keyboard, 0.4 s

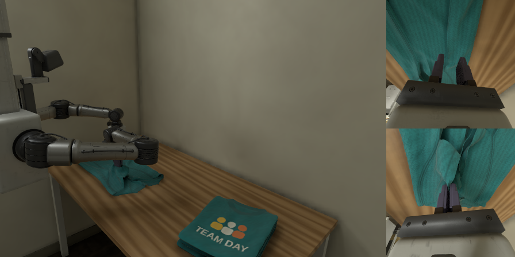R -381 595 1271, 7 99 12, 50 -14 86, 3. L -453 568 1530, 0 100 0, 84 1 54, 28. Base. Camera 690, 1 29 96, 100 -3 0

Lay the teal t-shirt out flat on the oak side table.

R> d26 f11 w29 k3 q4 j1 L> a2 w3
